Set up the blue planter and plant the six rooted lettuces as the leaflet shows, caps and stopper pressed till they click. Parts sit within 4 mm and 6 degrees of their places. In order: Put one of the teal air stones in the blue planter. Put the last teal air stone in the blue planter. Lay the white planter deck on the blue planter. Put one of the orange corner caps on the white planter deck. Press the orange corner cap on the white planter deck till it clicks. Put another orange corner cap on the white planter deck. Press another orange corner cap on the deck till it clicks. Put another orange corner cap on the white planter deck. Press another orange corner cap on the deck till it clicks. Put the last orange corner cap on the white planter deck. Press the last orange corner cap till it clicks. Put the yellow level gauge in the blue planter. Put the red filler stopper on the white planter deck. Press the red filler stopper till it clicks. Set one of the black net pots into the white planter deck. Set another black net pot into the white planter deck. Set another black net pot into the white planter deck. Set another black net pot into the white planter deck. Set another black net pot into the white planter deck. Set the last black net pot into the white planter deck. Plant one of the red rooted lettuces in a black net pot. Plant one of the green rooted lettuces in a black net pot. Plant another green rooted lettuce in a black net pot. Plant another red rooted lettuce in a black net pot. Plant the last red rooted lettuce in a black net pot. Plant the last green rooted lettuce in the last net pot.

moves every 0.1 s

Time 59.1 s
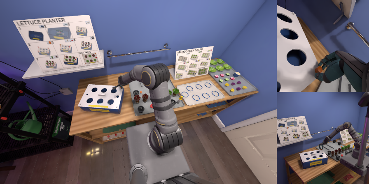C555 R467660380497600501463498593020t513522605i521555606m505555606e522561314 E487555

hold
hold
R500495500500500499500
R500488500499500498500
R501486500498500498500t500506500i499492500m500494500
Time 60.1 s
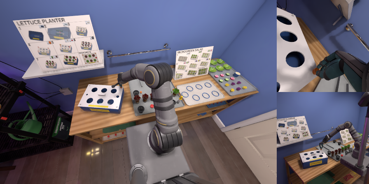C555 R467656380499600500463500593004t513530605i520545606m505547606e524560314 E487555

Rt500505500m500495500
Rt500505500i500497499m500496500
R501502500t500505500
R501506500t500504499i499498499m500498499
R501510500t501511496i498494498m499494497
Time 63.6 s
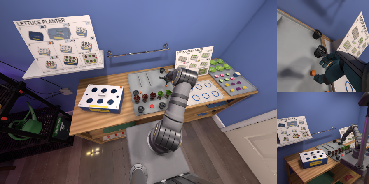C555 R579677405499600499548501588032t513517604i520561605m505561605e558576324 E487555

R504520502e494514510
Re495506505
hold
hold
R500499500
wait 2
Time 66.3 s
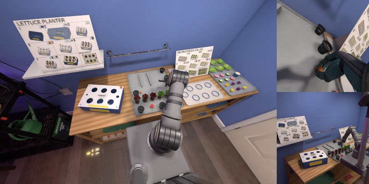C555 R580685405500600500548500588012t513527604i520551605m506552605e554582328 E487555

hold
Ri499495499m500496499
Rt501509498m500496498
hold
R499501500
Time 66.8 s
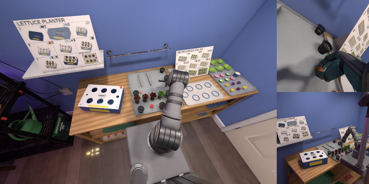C555 R580685405500600500548500587011t513527604i520551605m506551605e554582328 E487555

hold
hold
hold
R499485500
R495471498500499500500
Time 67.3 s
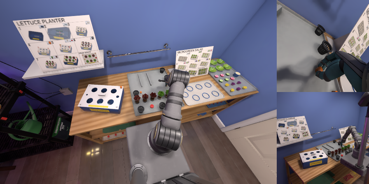C555 R579682405500600500548500588011t513527604i520551605m506551604e554581328 E487555

R481463492500498500500
R464467485500497500500
R451476480500496500500
R445484477500495500500
R443489476499495500500e455478486
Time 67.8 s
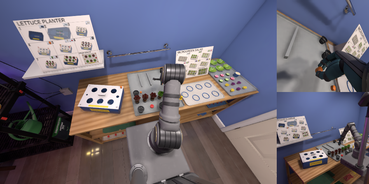C555 R561670398500600500543500590011t513527604i520551605m506551604e542567322 E487555

R442490476499495500500e465480483
R443491475499495500500
R443491474500495500500
R444491473500495500500
R445491472500495500500
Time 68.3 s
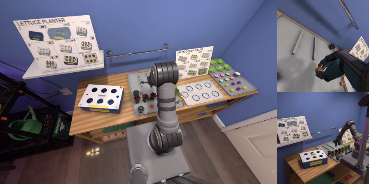C555 R534665386500600501535499593011t513527604i520551605m506551604e530558313 E487555

R446491471499495501500
R447491469499495501500
R448491468499495500500
R449490466500495500500
R450490465500495500500
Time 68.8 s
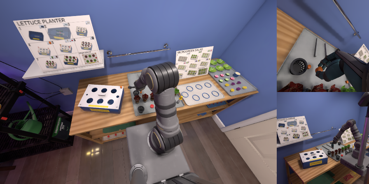C555 R510661371500600501528499596011t513527604i520551605m506551604e524552303 E487555

R451490464499495500500
R452490463499495500500
R453490461499495500500
R454490459500495500500
R454490459500495500500
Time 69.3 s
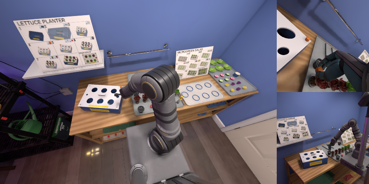C555 R487656353500600500520500598011t513527604i520551605m506551604e521549294 E487555

R455491459499495500500
R455490459499495500500m499497499
R456490459499495500500
R458492461500495501500
R467502470500496501500
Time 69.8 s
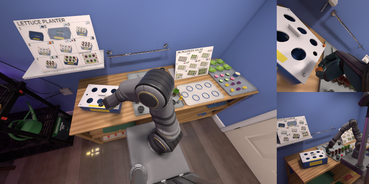C555 R467652334500600500513500599011t513528604i520551606m505552605e517548289 E487555

R479511481
R490511491499499500500
hold
R500501500
R501500501
hold
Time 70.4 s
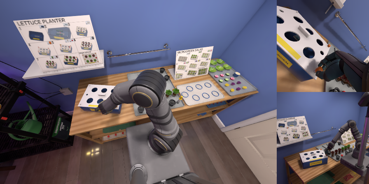C555 R463656331500600500511500599011t513528604i520551606m505552605e513550290 E487555

hold
hold
hold
Rt500509497i499494498
R501499501
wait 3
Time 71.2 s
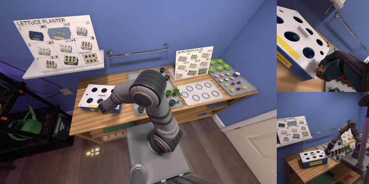C555 R463656331500600500511500599011t512528604i520551605m505552605e513550290 E487555

R501503502501500501500
R501506502
R501510502
R501510501
R500508501
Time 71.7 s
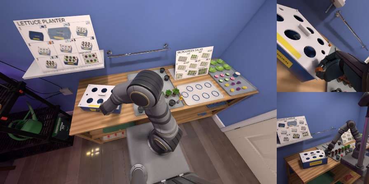C555 R463659331499600500511500599011t512528604i520551605m505552605e511551291 E487555

hold
hold
hold
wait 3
Rt500505499i500497499m500499500
Rt500501500i500500501m500500501
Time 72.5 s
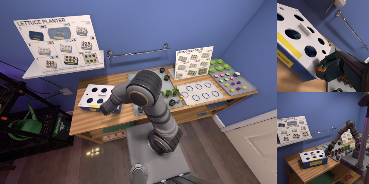C555 R463660331499600501511500599011t512527604i520551605m505552605e510552291 E487555

Rt500499500i500501500m500501500
Rt500499500i500502500m500502500
Rt500498499i500502499m500503499
Rt500497500i500503500m500503500
hold
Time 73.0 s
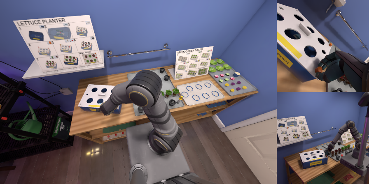C555 R463660331499600501511500599017t512524604i520554605m505555605e510552291 E487555

R501499500i500502500
R501495500i500502500
R501488500500500499500m500501500
R501486500
hold
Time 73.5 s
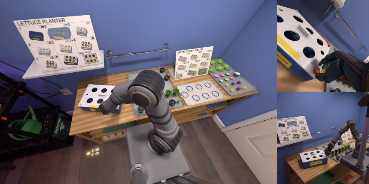C555 R463657331500600501511499599021t512523604i520556606m505556605e512550290 E487555

hold
Rm501500500
Rt501505500i500494500m501495500
hold
Ri500494500m500495500
Rt500504500i500494500m500495500
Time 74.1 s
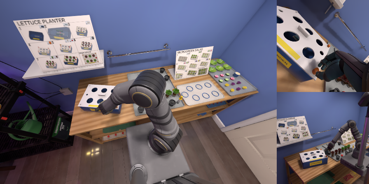C555 R463656331500600501511499599012t513527604i520551606m506552605e513550290 E487555

Rt500504500i500494500m500495500
Rt500504500i500493499m500495500
Rt500504500i500494499m500495500
Rt500504500m500495500
R501501500t500504500m500496500
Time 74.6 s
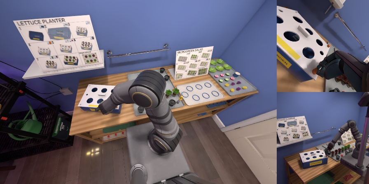C555 R463656331500600501511499599000t513532604i520543605m506544605e512550290 E487555

R501505500t500504500
R500509501t500503499i499499500m499498499
R500512501t501511496i498494498m499494497
R501512500t501512495i498494498m499494497
Rt502517492i498493497m499493496
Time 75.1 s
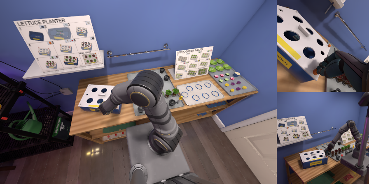C555 R462658332499600501511499599000t513534604i519540605m505540604e511551291 E487555

Rt501512495i499496498m500496498
Rt501507498i500498500m500499500
Rt501506498
hold
R501506499
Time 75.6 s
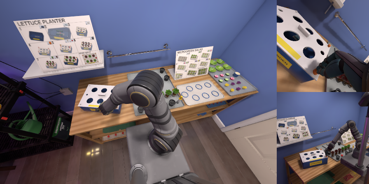C555 R462657332499600502511499599000t513534604i520539605m505540604e511551291 E487555

R501499499
R502488501
R503474505499499500500t501507498i499498499m500498499
R509469516499498500500t501505498i499500499m500500499
R517477533500496500500t500496500i500508501m501509501
